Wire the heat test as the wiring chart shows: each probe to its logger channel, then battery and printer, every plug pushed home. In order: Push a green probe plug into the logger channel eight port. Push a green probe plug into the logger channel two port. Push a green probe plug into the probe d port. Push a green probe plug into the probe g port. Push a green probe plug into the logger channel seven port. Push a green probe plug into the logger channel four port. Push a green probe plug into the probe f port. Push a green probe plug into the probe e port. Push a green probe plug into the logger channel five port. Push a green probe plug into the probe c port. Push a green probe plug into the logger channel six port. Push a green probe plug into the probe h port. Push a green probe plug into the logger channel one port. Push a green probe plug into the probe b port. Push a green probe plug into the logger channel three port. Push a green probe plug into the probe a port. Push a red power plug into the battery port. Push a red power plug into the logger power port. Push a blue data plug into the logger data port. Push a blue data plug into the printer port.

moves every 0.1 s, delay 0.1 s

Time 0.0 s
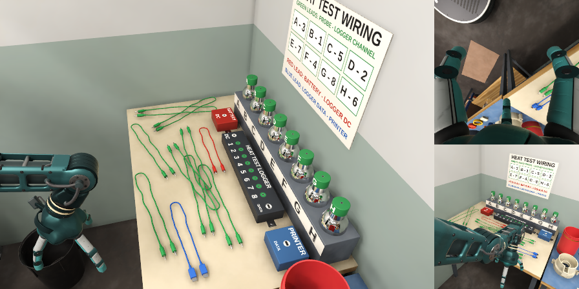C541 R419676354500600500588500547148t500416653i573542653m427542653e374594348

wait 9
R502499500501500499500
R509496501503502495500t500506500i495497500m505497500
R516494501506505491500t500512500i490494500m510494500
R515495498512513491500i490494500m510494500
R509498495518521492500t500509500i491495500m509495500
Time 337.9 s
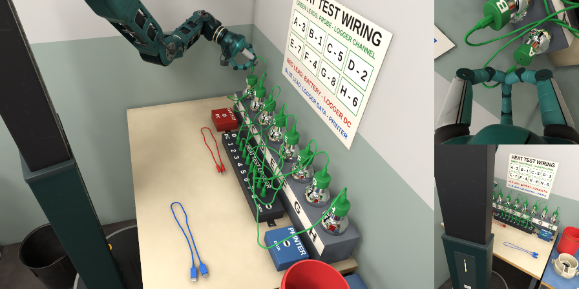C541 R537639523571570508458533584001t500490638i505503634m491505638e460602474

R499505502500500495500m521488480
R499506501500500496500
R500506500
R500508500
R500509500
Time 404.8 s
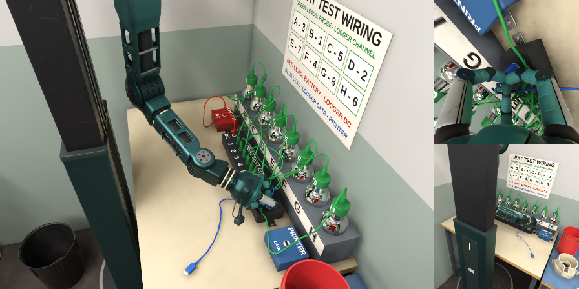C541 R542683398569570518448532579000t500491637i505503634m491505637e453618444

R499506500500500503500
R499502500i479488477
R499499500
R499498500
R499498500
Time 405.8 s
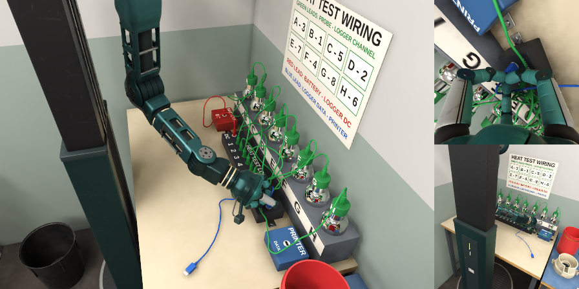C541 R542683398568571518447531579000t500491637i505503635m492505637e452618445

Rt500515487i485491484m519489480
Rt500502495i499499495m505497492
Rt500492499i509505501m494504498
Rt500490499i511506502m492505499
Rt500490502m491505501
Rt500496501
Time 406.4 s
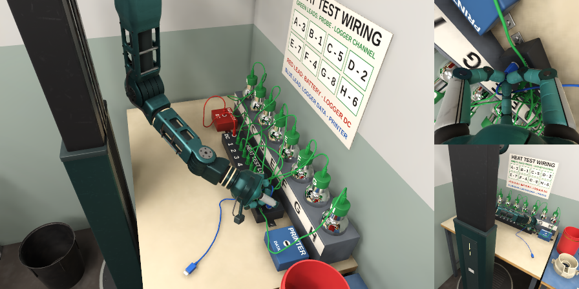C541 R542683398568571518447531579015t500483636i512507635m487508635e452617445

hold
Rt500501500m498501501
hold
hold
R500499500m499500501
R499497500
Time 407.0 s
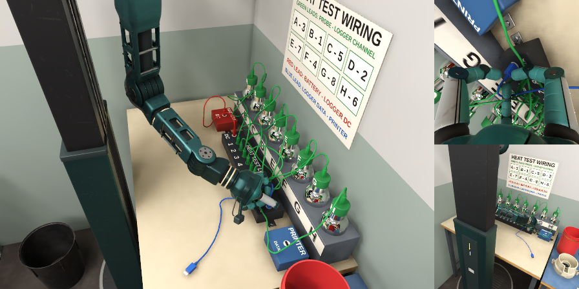C541 R541683398568571518447531579021t500481637i516509636m483510636e452617445

R493488498m500500501
R486477496499500499500
R479466493m501499500
R473462492499499501500
R469469489495496507500
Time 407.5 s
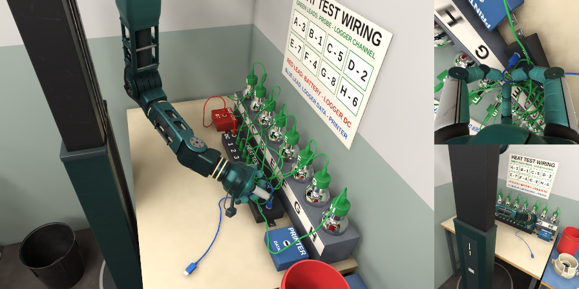C541 R533669395568572517447532578021t500481637i516509636m483510637e451616453

R468480485489493514500
R469493480485492520500
R472504478484492523500
R473510476484492523500
R474513475484491523500
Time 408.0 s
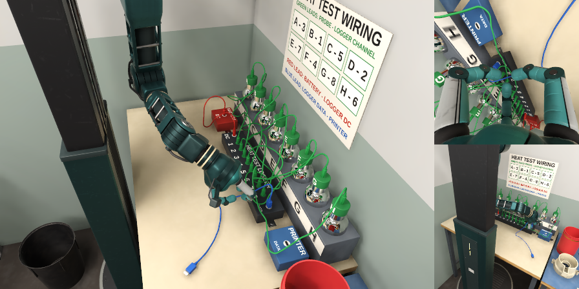C541 R516667385538593503426528562021t500481637i516509636m484509637e454616454

R475516475484491523500
R477518476485492523500
R478520477485491523500
R479520477486490524500
R480520479488489525500
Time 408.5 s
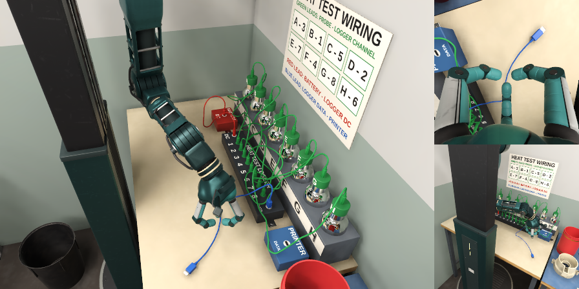C541 R502677371497598479410507542021t500481637i516509636m484509637e455617448

R482519480489489525500
R484519483491490523500
R486519485494492519500
R489520489496494514500
R492520493498497508500
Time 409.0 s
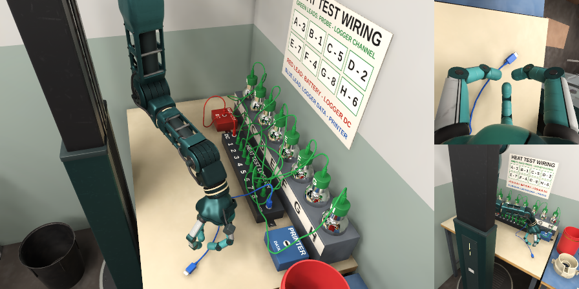C541 R493688361466586462407476527021t500481637i516509636m484509637e458618440

R496513497499499503500
hold
R500500500
hold
R500501500
R497505496
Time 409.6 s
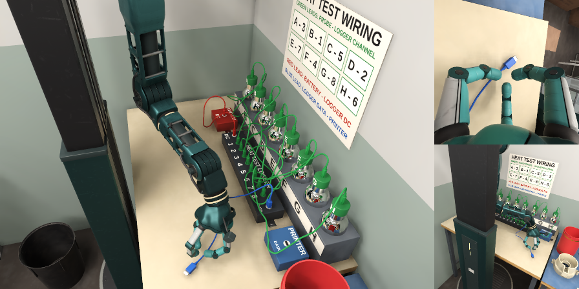C541 R492691360465585461407474527021t500481637i516509636m484509637e459619439

R493509492500499500500
R491512491
R492512492500499500500
R495511495
R498511498
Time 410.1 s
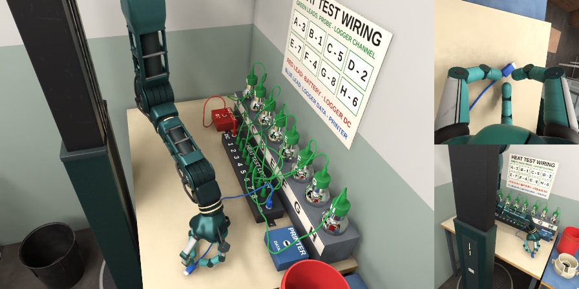C541 R488697356465585460407474526021t500481637i516509636m484509637e461619437

R500509500
R500507500
R500504500
hold
hold
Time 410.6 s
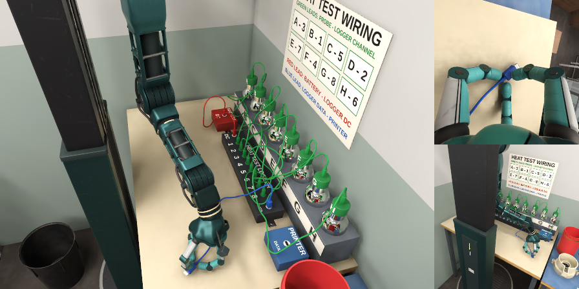C541 R488699356465585460407474525020t500481637i516509636m484509636e462619436

Rt500505500i496498500m504498500
hold
Rt500505500i496497500
Rt500504500i496497500m504498500
Rt500499500i499500500m504498501
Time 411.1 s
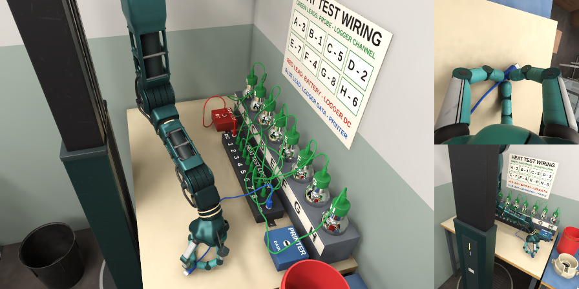C541 R488699357465585461407474525012t500486637i512507637m488507636e462619436

hold
Rt500502499i498499499m502499499
Rt500504497i495497497m504498496
hold
Rt500504498
Ri498499499m503498498
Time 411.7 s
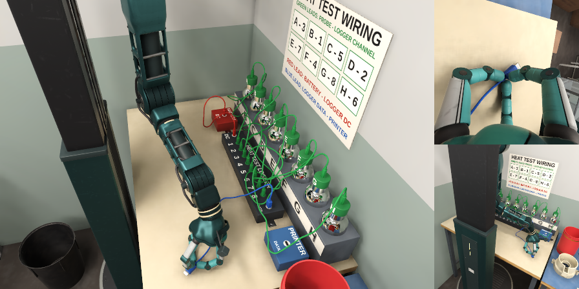C541 R488699357465585460407474525008t500487636i510506634m489506636e462619436

hold
Rt500503498i499500501
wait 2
R500499500m503498498
R500496500m503498498
R499493499t500503498i498499499m503498498
R499491500t500504498i496498498m504497498
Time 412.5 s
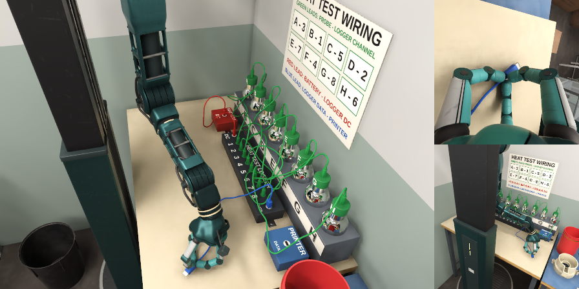C541 R488697356465585460407474525005t500489635i509505635m490506635e461619437

R500488500i496498497m504497498
R500487501t500504499i496498498m505497497
R500485500t500505498i496498498m506496496
R500486500t500505497i496498498m507496495
R500491500t500506497i495497497m508495495
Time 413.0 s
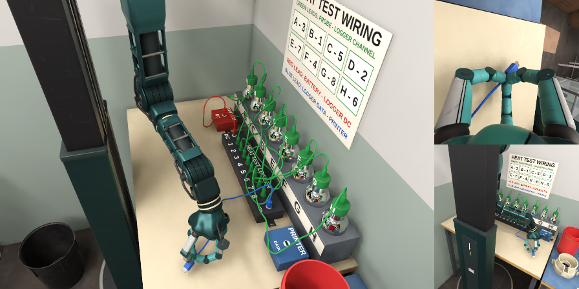C541 R488690357465585460407474525002t500490636i506503634m491505636e460619439

R500497500t500507496m509495494
Ri494496496m510494493
Rt500508495i493496495m511494492
R500498500t500509494i492495494m511493491
R501488502503502497500i491495493m512493490
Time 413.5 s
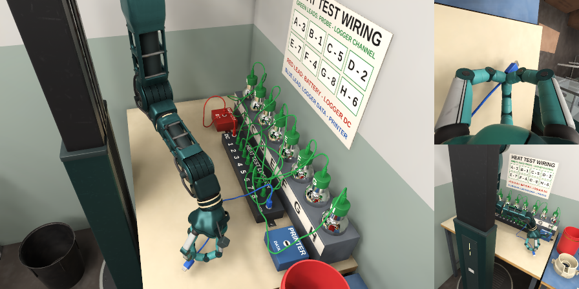C541 R488690356465585460407474525001t500490636i506503634m491505636e460619439

R501478505507504493500t500510493m513493490
R504476510511507487500t500511493i490494492m514492489
R508479515515509482500t500511492i490494491m514492488
R512481521517509478500t500512491i489493490m515491487
R516483524517509475500i488493490
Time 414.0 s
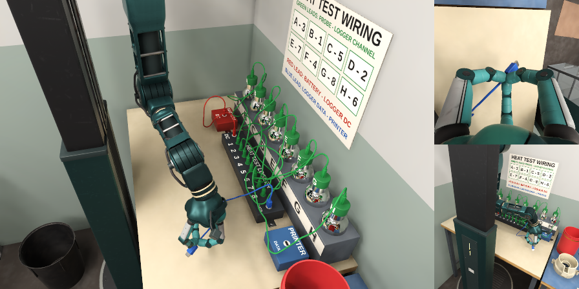C541 R492679364486598484406492534001t500490637i505503634m491505637e460619441

R520486526514510474500t500513491i487493489m516491486
R524487525511511474500t500513490i487492488m517490485
R528489518512511474500
R531491507514510473500t500515489i486492487m518489484
R534493494516508475500t500515488i485491486m519489482
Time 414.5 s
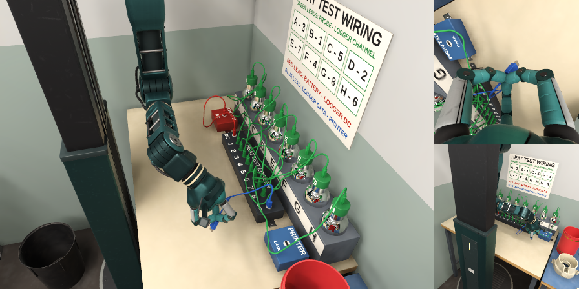C541 R507672375534594507419525553001t500491637i505503635m491505637e461618445

R536493483517505477500i484491485
R539491476517503479500t500516487m520488481
R542490475516502482500t500517487i483490484m521488480
R549493485511501488500t500517486i483490483m521488479
R555499497506500493500i482490482m522487478
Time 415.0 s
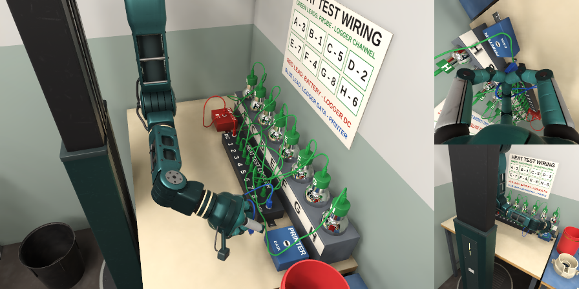C541 R530667366564572528433533566000t500491637i505503635m491505637e465618424

R553510504503500496500t500518485i481489481
R544520506m523487477
R527526504t500519484i481489480m523487476
R513526501i480488479m524486475
R504517499t500520483i480488478m524486474
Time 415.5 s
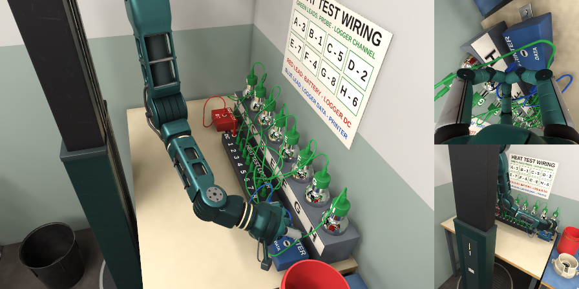C541 R550676367566568531434534567000t500491637i505503635m491505637e472616415

R500506500499500501500
Rt500518486i482490482m522487479
Rt500516487i484491484m520488481
hold
hold
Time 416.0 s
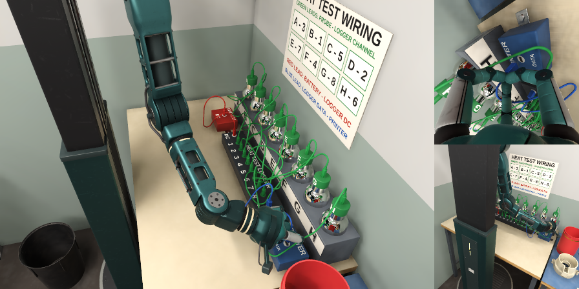C541 R550678367566569530434534567000t500491637i505503635m492505638e473616415

R500502500
R500505500500499501500
R500505500
R500504500
hold
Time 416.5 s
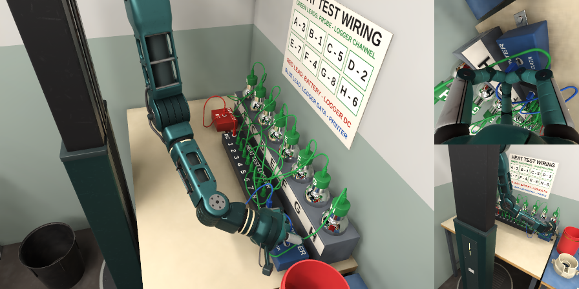C541 R550680367565569531433533567000t500491637i505503635m492505638e473616414

R500501500
hold
hold
R500500500500500499500
R499501501501500498500
R499505501
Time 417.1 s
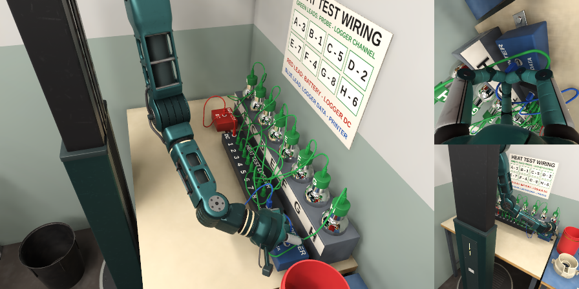C541 R550681368566568532434534567000t500491637i505503635m492505638e473616413

R500507500
R500506500
Rt500518485i481489481m522487477
Rt500520483i479488478m524486474
Rt500522481i478487475m526485471
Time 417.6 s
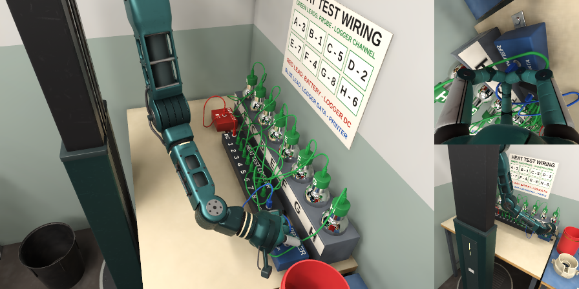C541 R550682367567568532434534567000t500491637i505503635m491505638e474615412

R500504501500500501500
R500505501499500502500
R500508501499500504500
R499512501499500504500
R500514501499500504500
R499512501
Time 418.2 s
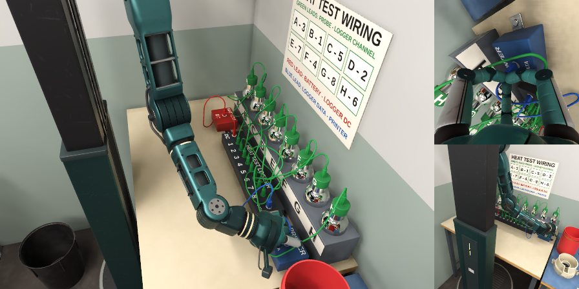C541 R550683367565570531433533566000t500491637i505503635m491505637e475615411

R499511501
R499507501
R499503501
R500501501
R500499501
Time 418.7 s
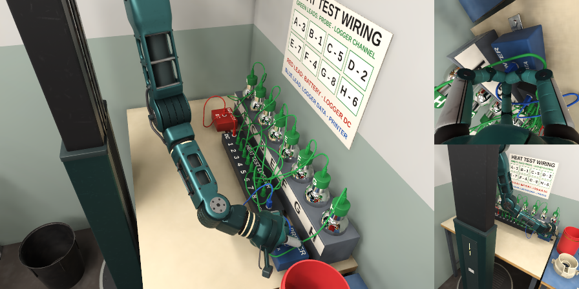C541 R550683367563571530432532566000t500491637i505503635m491505638e474616413

hold
Rt500521482i479488477m525486473
R499499500i478487476m525485472
Rt500522480i477487474m526485470
Rt500521481i478487475m526485471
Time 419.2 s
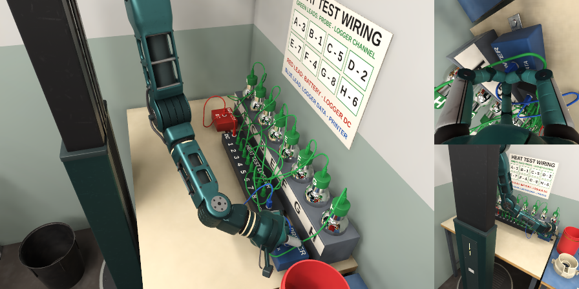C541 R550683367563572530432531566000t500491638i505503635m492505638e474616413

Rt500512491i487492489m517490485
Rt500489507i510506508m494503505
R500500500t500471512i528516514m474515512
Rt500469511i531518513m469518512
Rt500475506i529517511m474515508
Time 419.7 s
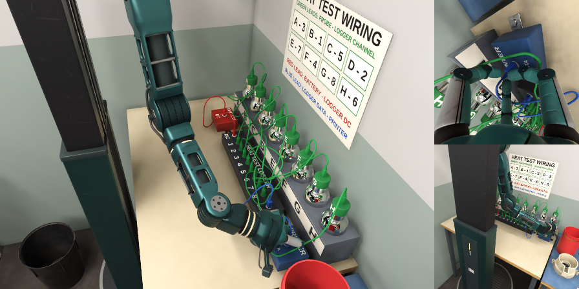C541 R550682367563572530432532566050t500464649i524514647m469518649e474616413

Rt500490502i517510504m483510503
Rt500497500i516510503m490506501
Ri517510502
Rt500499500i517510502
Ri517510502m499501500
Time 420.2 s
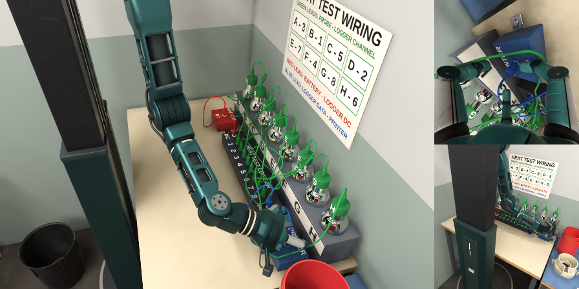C541 R550682367563572530432532566067t500459649i531518649m458524651e474616413

R499504502i518510502m501500500
Ri519511501m502499499
Ri519511501m503498499
R498503501i520512502
R493497499i521512502m502499500
R488488496m502499500
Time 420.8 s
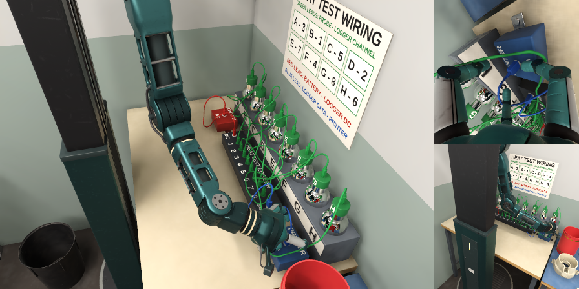C541 R549680367563572530432532566069t500458650i537521650m461522650e473616414

R484478493i518510501m502499500
R481470492i510506499
R477465492t500508499i489494501m511494498
R473464494t500520494i467481495m525486491
R466468495t500531488i452472485m536479481
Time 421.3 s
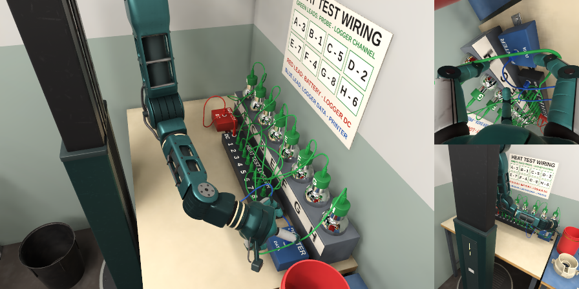C541 R540666363563572530432532566071t500462650i547527652m468519649e468618419

R460473497t500525485i458476482m529483478
R454480500t500481505i512507502m479512507
R452486503500499500500m471517513
R457491505m470517515
R465495506
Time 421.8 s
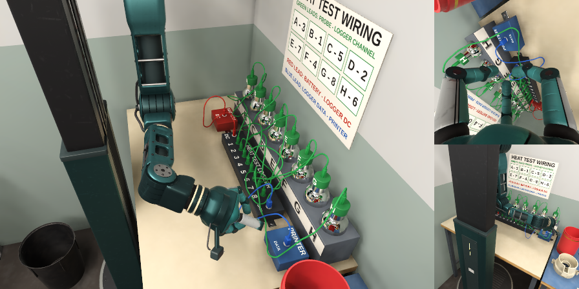C541 R517655363563572529432532566053t500462650i530517649m472516647e463618424

R477499504t500498500
R487501502
R494501501
hold
hold
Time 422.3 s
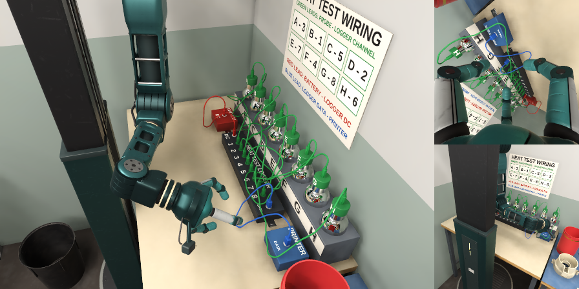C541 R507654364563572530432532566068t500458650i536521650m464521650e463618425

hold
hold
hold
hold
hold
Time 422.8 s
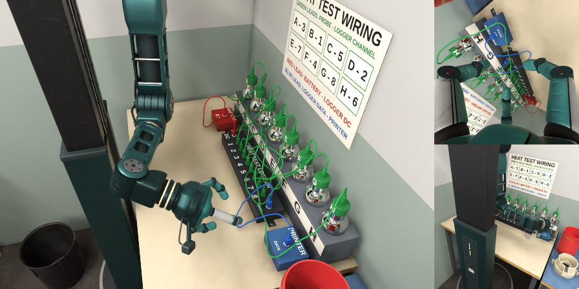C541 R507654364563572530432532566068t500458650i536521650m464521650e463618425

hold
hold
hold
hold
hold
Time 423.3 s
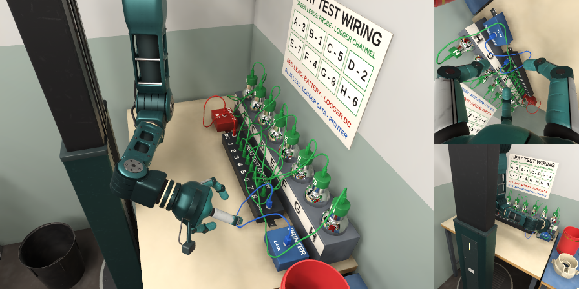C541 R507654364563572530432532566068t500458650i536521650m464521650e463618425

done
